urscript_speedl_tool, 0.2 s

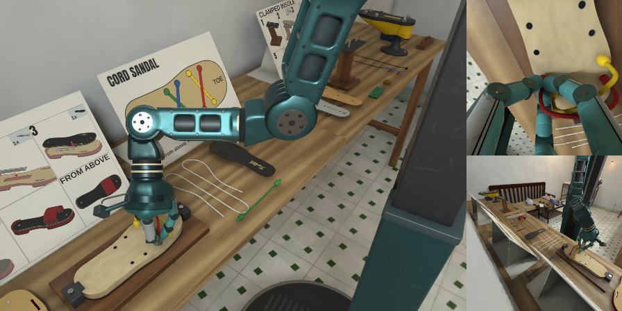R -167 599 493, 0 100 0, 0 0 100, 1, tips 0 -10 154, 6 3 153, -7 4 154. Base. Camera 669, -1 62 79, 100 1 0

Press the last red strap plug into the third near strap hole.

speedl(in_tool([0.000, -0.001, 0.034, 0.00, 0.00, 0.00]), a=5)
rq_move(255)
set_thumb([0.000, -0.007, 0.005])
set_index([0.008, 0.005, 0.006])
set_middle([-0.010, 0.006, 0.007])
set_base([0.000, 0.000, 0.00])
